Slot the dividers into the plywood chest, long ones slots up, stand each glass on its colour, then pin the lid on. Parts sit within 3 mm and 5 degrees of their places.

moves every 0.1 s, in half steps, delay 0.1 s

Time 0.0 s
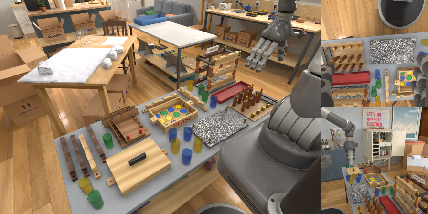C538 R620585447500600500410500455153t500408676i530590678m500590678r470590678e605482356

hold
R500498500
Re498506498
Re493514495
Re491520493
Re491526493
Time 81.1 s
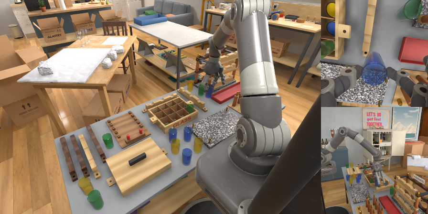C538 R570647496501600502576498565043t500465675i530600674m500531678r470599674e568526411

R379498472500454498500i500498501r500496502
R381496472498444500500e478492487
R396498476498442502500
R414500480500446502500
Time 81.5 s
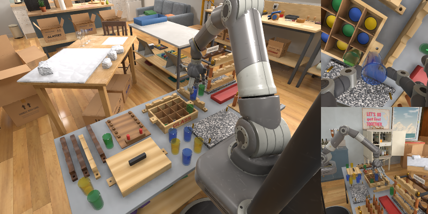C538 R543647490502600502546497589043t500465675i530598675m500531678r470595676e560524407

R439510484500458500500
R467524493500474500500
R488526498498488502500
hold
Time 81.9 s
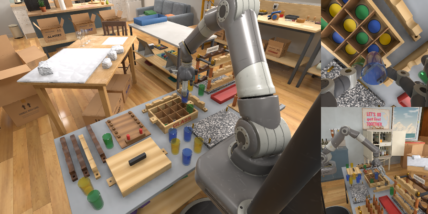C538 R532650487501600502520497598043t500465675i530598675m500531678r470595677e557525408

R500500500
hold
hold
R500524502502502500500
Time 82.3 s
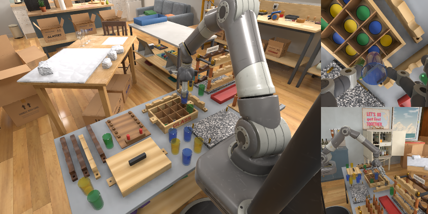C538 R532651487500600502520498598043t500465675i530598675m500531678r470595677e558526409

R498552502
R498572500
R500574500
R500556500
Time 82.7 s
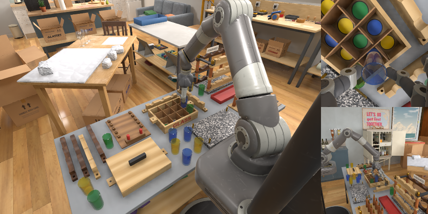C538 R531663487501600502520498598043t500465675i530598675m500531678r470595677e556530413

R500532500t500511497m500483495
R500514500t500504499m500494499
Rt500499500m500501500
Rt500498500m500502500
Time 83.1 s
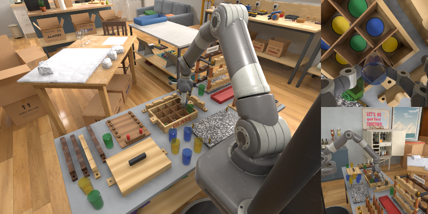C538 R531670487500600503521497598044t500465675i530598675m500532678r470594677e555534417

Rt500497500m500503500
Rt500496500m500503500
Rt500495500i500513492m500505500r500515492
Rt500497500i500519488r500522487
Ri500520487r500522486
R500496500i500515489r500515489
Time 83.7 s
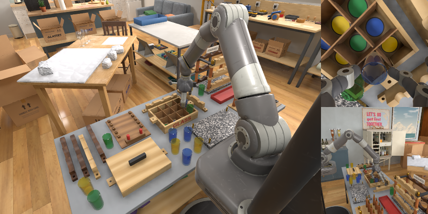C538 R531670487500600503521497598055t500460675i530608670m500538678r470606671e555534417

R500476500i500509493r500510492
R501456504500498498500i500506495r500507494
R506456517499490496500
R511470535499480494500
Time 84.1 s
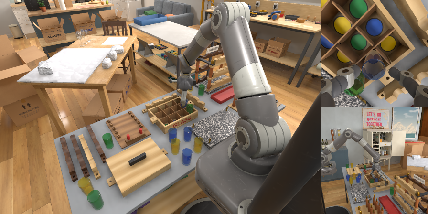C538 R532665488501600503520497598056t500460675i530623658m500539678r470622659e555532414

R519486566499464492500r500501499
R525496591498448488500
R528502603500440486500
R531504605504440485500
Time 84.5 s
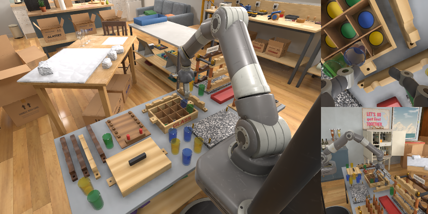C538 R536660502506600503492497600056t500460675i530624658m500539678r470624657e556538420

R533502604506440485500
R531500605508438485500
R531502607510438486500
R531502605511438488500
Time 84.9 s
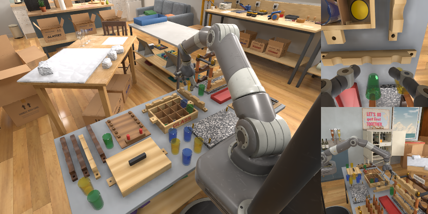C538 R543661525514598511447498585056t500460675i530624657m500539678r470624657e557554430

R532502603513440490500
R530502599515444492500
R523502578513454494500
R515500552510468497500
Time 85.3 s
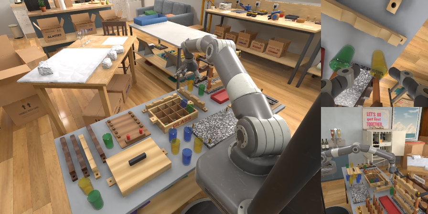C538 R550661548514596525415498553056t500460675i530624657m500539678r470624657e560571437

R506498527506484497500
hold
R498500502
hold
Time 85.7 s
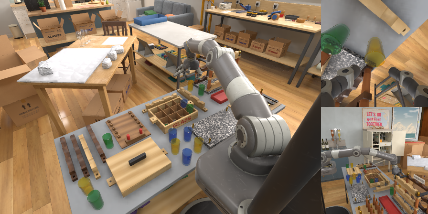C538 R552661555512595530408499539056t500460675i530624657m500539678r470624657e561578439

R500504500
R498522498500500502500
R496540499
R498546500
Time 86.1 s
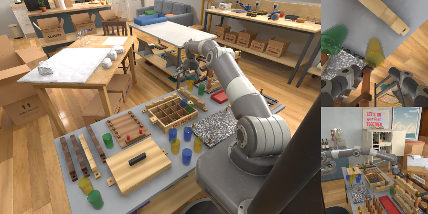C538 R551663555511595530408498540056t500460675i530624657m500539678r470624657e561578439

R498540500502502502500t500504500m500496500
R500524498m500495500
R502508500500500500500t500504500m500495500
R500500500t500504500m500495500
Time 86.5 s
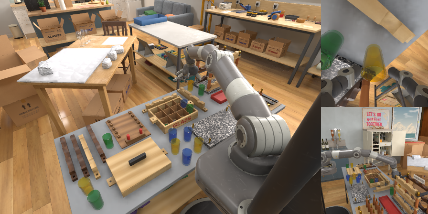C538 R551672555511595531409497540052t500462675i530624657m500536678r470624657e562581440

Rt500504500m500495500
Rt500504500m500495500
Rt500500501m500499500
Rt500505499i500499501m500491497r500497503
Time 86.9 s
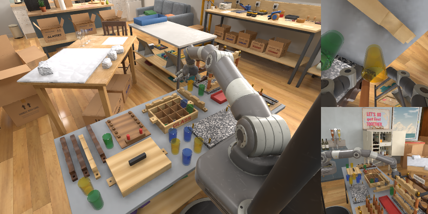C538 R551672555511595531408497540045t500465676i530624657m500532678r470624657e561582440

Rt500511497i500495504m500483494r500494505
R500496500t500515496i500491508m500478493r500493506
R500476500r500492506
R500450500t500515496i500492506m500479494r500492506
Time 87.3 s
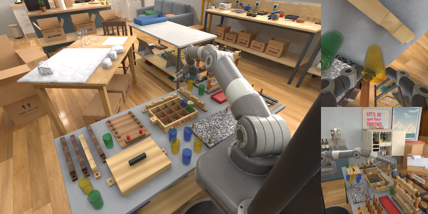C538 R551672555511595531408497540042t500465676i530620661m500530677r470619661e561582440

R500420498i500492506r500492506
R499402494i500492505r500492505
R489412477500498500500i500492505r500492505
R478438457500494500500i500495503r500492505e512406470
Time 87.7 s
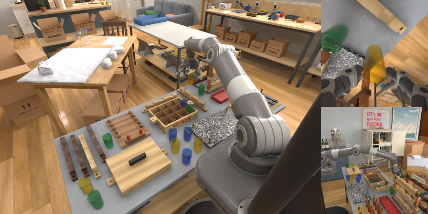C538 R551656555511594531408497540041t500466676i530610669m500530677r470610668e562572438

R467468436498492500500i500494503r500492505e513406464
R461488425498492500500i500495503r500492504
R458498415500492500500i500495503r500493503
R450500404500490500500i500495502r500495502
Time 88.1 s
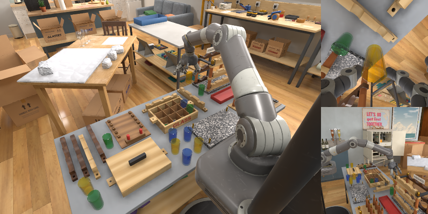C538 R544648542509594532406497535041t500466676i530603673m500530677r470601674e564551430

R447500394498488498500i500497501r500496502
R446500390498488498500
R447502392498488500500i500497501
R449502398498488500500
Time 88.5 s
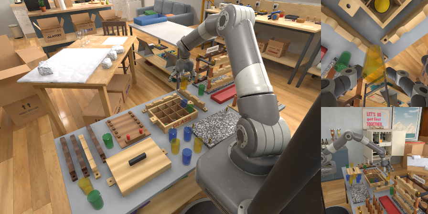C538 R533647519507594533404498527041t500466676i530598675m500530677r470595676e561533417

R456508413496490501500
R470518442
R486520470498498498500
R494512489
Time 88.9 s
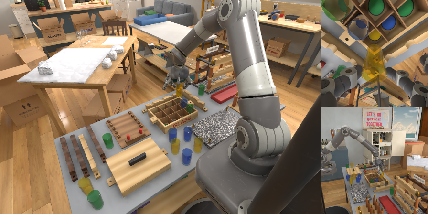C538 R524649501504594533402497520041t500466676i530596676m500530677r470594677e558525408

hold
hold
hold
hold
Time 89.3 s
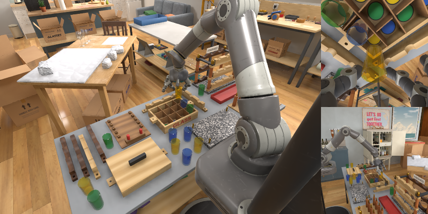C538 R523651499505595532402498520041t500466676i530596676m500530677r470594677e557525408

R502526500500500502500
R502552500
R502572502
R498574500e489536534
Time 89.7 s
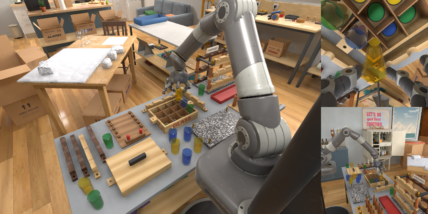C538 R523657499504595532402498520041t500466676i530596676m500530677r470594677e556528411

R498558498e491530525
R500534500t500511497m500484496e492516513
R500514500t500504499m500494499e495506505
Rt500499500m500501500e498502500
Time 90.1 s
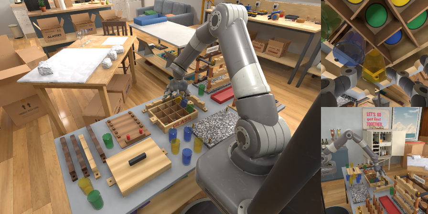C538 R523670499504595532402498520041t500466676i530596676m500530678r470594677e554534416

Rt500498500m500502500
Rt500496500m500503500
Rt500495500m500503500
Rt500494500i500514493m500505500r500515492
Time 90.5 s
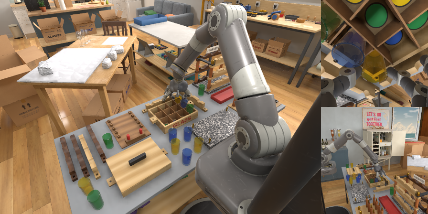C538 R523670499504595532402497520048t500463676i530596676m500534678r470594677e554534416

Rt500496500i500517491r500520489
Ri500517490r500523485
R500496500i500515489m500502500r500516489
R505476503i500513490r500511491
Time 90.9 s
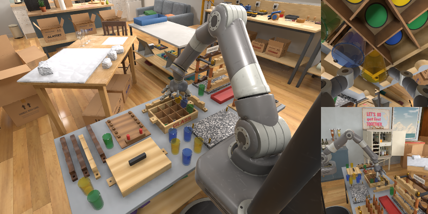C538 R523670499504595532402497520056t500459676i530612667m500538678r470615665e554534416

R514458510498504500500i500510492r500507495
R539458531496514501500
R564472554492522501500i500502498r500502498
R583490573490528503500r500501499
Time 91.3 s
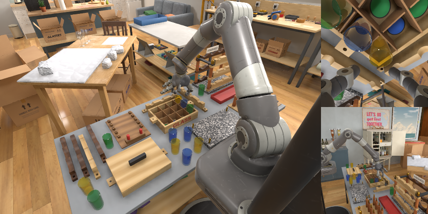C538 R529662504506595530404498527057t500459676i530624658m500539678r470624658e557532415

R596498582492532503500
R598500581492534503500
R596500582493534505500
R596500580493532505500
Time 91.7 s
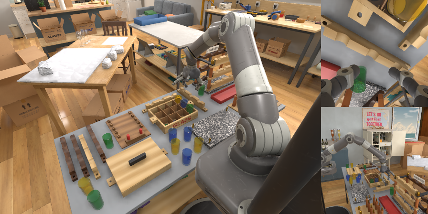C538 R550661522510597521413498550057t500459676i530624657m500539678r470625657e566542424

R591500574493530505500
R571500559497524505500
R548500544498516502500
R523498523500508500500
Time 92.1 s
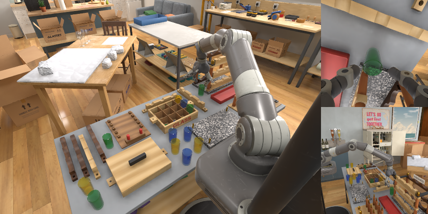C538 R568662536510599514426498567057t500459676i530624657m500539678r470625657e572559434

R507498507
hold
hold
R500522500
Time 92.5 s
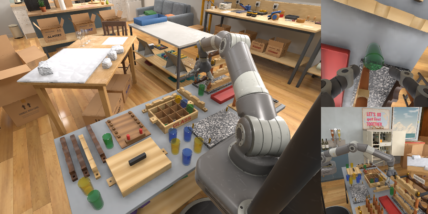C538 R570661538510599514427498568057t500459676i530624657m500539678r470625657e572563435

R500542500500502500500
R500548500
R500538502t500504500m500496500
R500522500m500495500
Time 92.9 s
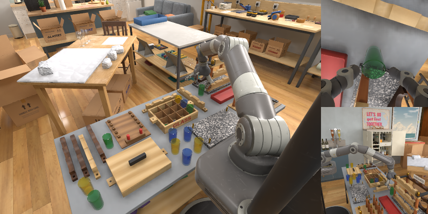C538 R570670538510599513428498569057t500459676i530624657m500539678r470625657e572567437

R500508500t500505500m500495500
Rt500504500m500495500
Rt500504500m500495500
Rt500504500m500495500
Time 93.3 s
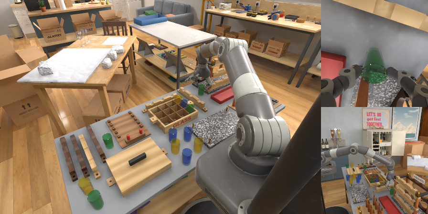C538 R570672538510599513428498569047t500463676i530624657m500533678r470625657e572568437

Rt500502500m500496499
Rt500507499i500495504m500488497r500495504
Rt500513497i500493506m500480494r500493506
R500496500t500515496i500492506m500478493r500493506
R500476500t500516496i500492506m500478493r500492506
R500450500i500492506m500478493r500492506
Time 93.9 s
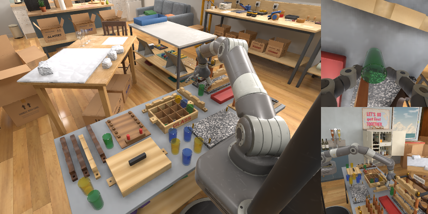C538 R570672538510599513428498569042t500465676i530618662m500530678r470619662e572568437

R500420500i500492505r500492506
R497404494i500492505r500492505
R485412482500496500500i500492505m500477493r500492505
R468436462500490500500i500492505r500492505e502430467
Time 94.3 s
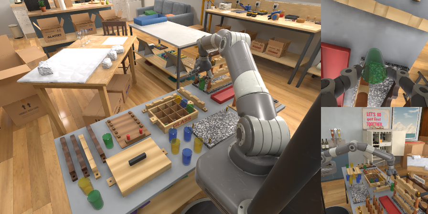C538 R570656538510599514428498569042t500466676i530608669m500531678r470610668e572560434

R447464439500484500500i500492505r500492505e500420458
R432486421500478500500i500492504r500493504
R423496412500476500500
R423496412498476500500
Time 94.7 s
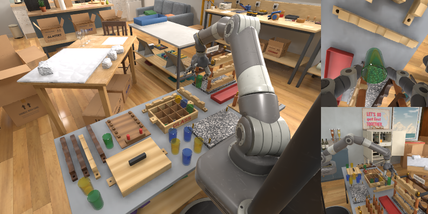C538 R559647525508598516420497560042t500466676i530599674m500531678r470600674e571542424

R423496412498476500500i500497501r500498500
R425496411498476500500
R425494409498476500500r500498501
R423496412498476500500r500498501
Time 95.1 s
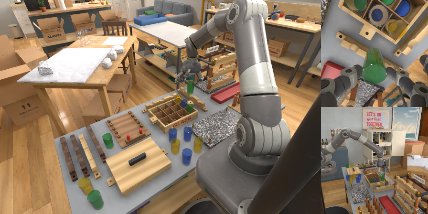C538 R542646505505598517410497544042t500466676i530595676m500531678r470597675e568529413

R425496413498478500500
R428498417498478500500
R442502433498482500500
R457510451498486500500e492492487
